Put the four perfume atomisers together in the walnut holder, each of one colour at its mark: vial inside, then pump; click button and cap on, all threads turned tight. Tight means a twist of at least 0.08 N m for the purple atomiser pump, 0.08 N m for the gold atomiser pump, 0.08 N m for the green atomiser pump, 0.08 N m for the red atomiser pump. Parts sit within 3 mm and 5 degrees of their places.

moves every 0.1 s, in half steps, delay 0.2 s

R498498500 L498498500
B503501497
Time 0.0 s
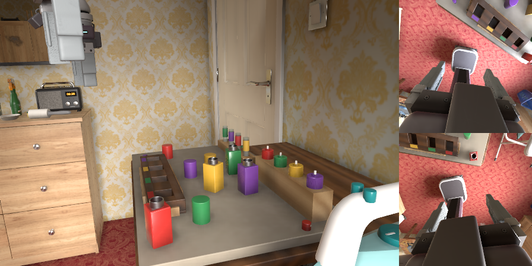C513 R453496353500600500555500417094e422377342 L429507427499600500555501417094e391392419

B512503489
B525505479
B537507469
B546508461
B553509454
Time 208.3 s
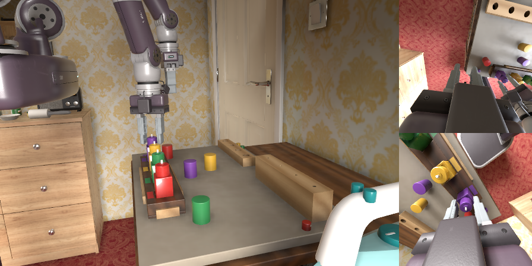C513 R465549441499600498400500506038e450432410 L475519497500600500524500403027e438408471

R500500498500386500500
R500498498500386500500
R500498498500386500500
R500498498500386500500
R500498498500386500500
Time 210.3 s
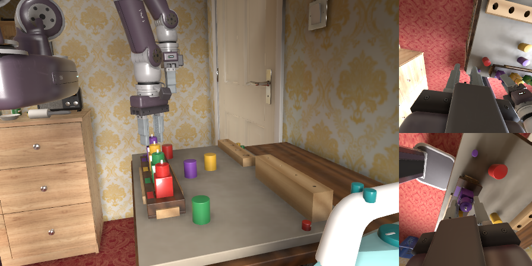C513 R465549442498600501560501580038e451432409 L475519497500600500524500403027e438408471

R497498496500386498500
R500498498500386498500
R500498498500394500500
R500498498500434500500
R500498498502476500462
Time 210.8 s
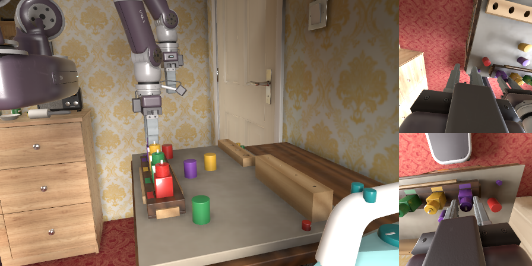C513 R465549441498600499451500587038e450432410 L475519497500600500524500403027e438408471

hold
hold
hold
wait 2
R498500498500546500500
R498500498500592500500
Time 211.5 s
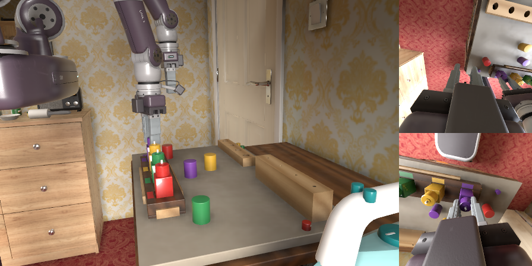C513 R465549441498600499442500582027e450432410 L475519497500600500524500403027e438408471

R498500498500610500500
R500500498500612500500
R500500498500612500500
R500500498500610500500
R500500498500610500500
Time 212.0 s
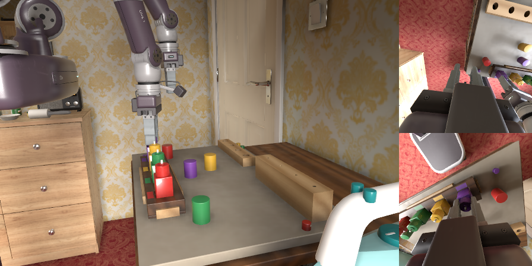C513 R465549442498600500524500597027e451432410 L475519497500600500524500403027e438408471

R500500498500610500500
R500500498500610500500
R500500498500612500500
R500500498500612500500
R499500496500612500500
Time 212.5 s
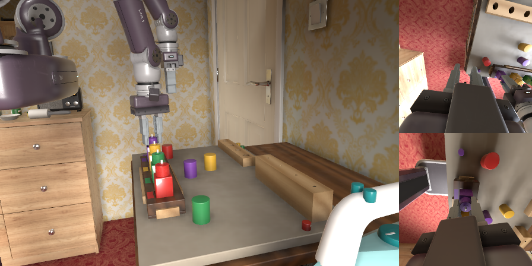C513 R465549442499600502596500530027e450431410 L475519497500600500524500403027e438408471

R499500496500610498500
R499500496500610498500
R499500496500612500500
R499500496500612500500
R499500496500610500500
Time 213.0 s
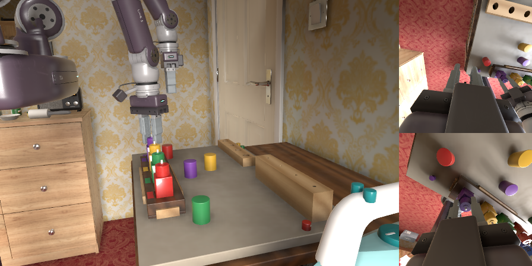C513 R465549442502600501574500433027e450431410 L475519497500600500524500403027e438408471

R499500496500610500500
R499500496500612500500
R499500496500612500500
R499500496500610500500
R499500496500610500500
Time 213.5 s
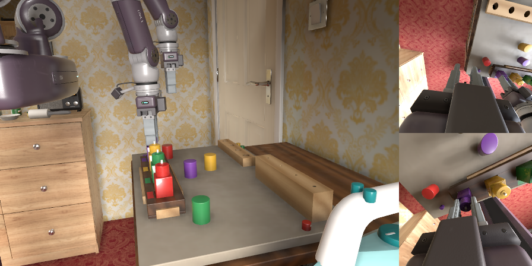C513 R465549441502600500479500402027e449432410 L475519497500600500524500403027e438408471

R497500496500610500500
R497500496500612500500
R497500496500612500500
R497500496500604500500
R497500496500566500500
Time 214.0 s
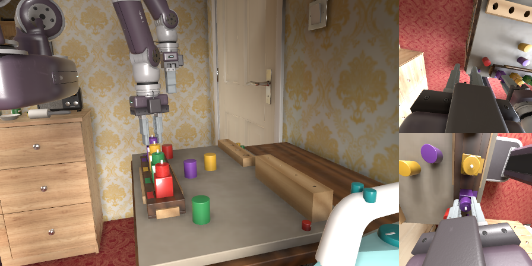C513 R465549441501600498409500458027e450432410 L475519497500600500524500403027e438408471

hold
hold
R500498498
R500498498500504500500
R500498498500512500500
R500498498500522500500
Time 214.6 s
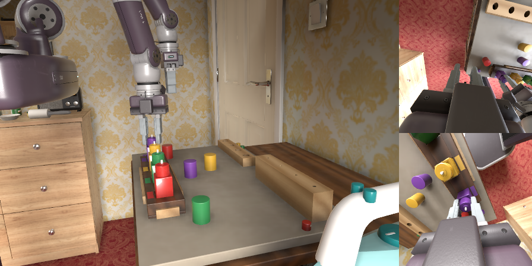C513 R465549441500600498400500506027e450432410 L475519497500600500524500403027e438408471

hold
hold
R498498498500504500500
hold
hold
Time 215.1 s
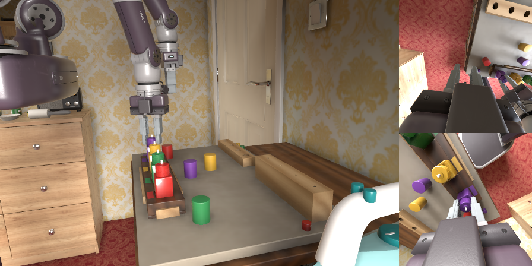C513 R465549441499600498401500515027e450432410 L475519497500600500524500403027e438408471

R498498498500500500515
R498494498 L504500497
R500466498 L527518494
R501436494 L558536492
R508432478500496502500 L578550490
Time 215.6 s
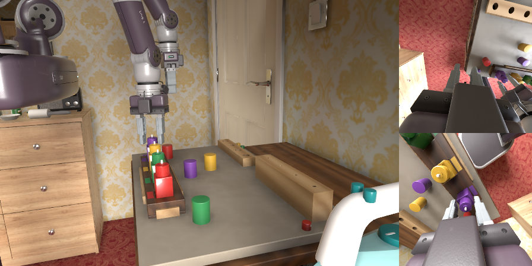C513 R465548441499600497401500516042e450430409 L476519497500600500524500403027e441410472

R518442461498486502500 L588556490500500498500
R528460441498468500500 L592558489
R537474423500452500500 L594558488
R542480407498444500500 L592558489
R546482398498442498500 L592558489
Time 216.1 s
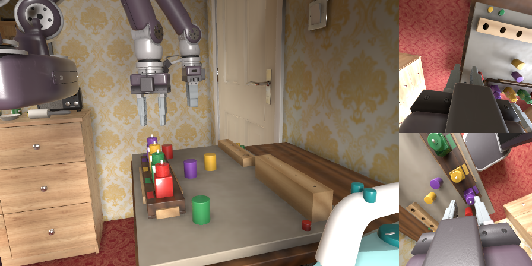C513 R470534432499600498400499499042e451418398 L498534495499600500524500403027e458428473

R548482396498444498500 L592558489
R548482398498444500500 L590558491
R548482398498442500500 L582554493
R548482396498442498500 L572546491
R548482396498444498500e515488437 L547538492e515560493
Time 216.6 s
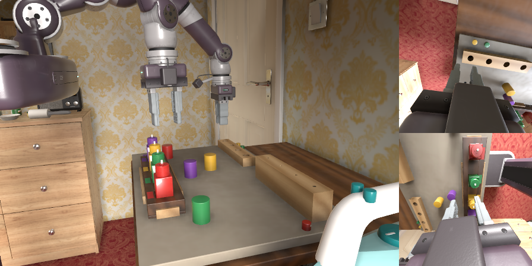C513 R482530406500600498414499449042e457411382 L522550493499600500524500403027e471455472

R546482396498444498500e509496463 L525530495e512554498
R546482396498444498500e517490445 L510516498
R548482396498444500500e519492443 L502504500
R548482396496442501500
R546482398496442499500
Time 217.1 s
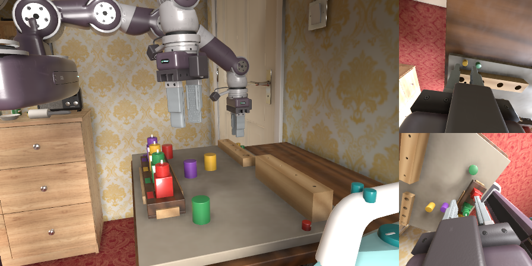C513 R495525380502600500451500413042e461407366 L531558492500600500524500403027e474467471

R548482398498444498500
R546482398498446498500
R541484405498448498500
R536486419498454498500
R528488437496464499500
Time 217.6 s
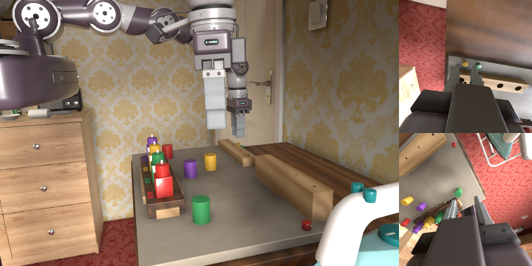C513 R508521354502600501501501400042e466407352 L531558492500600500524500403027e474467471

R519492453496474499500
R511494473
R502496491498496500500
hold
hold
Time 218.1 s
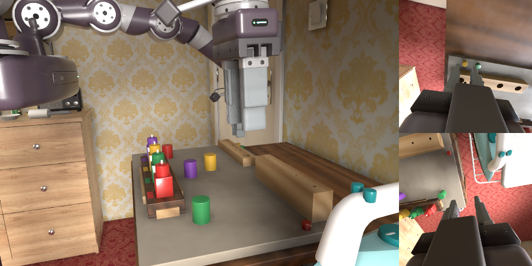C513 R514519341503600500525499403042e467408347 L531558492500600500524500403027e474467471

hold
hold
hold
R496500501 L496498501
hold
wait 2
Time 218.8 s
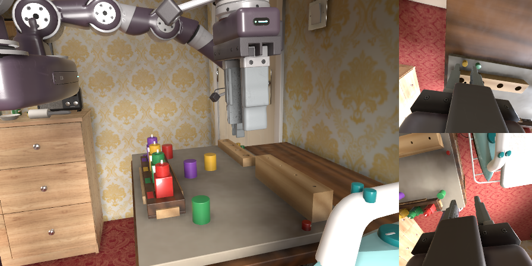C513 R513519341502600500525499403042e468408347 L531558492500600500524500403027e474467471

L498520500
L498540500
R498498500 L496542501
L496530499
L496516499
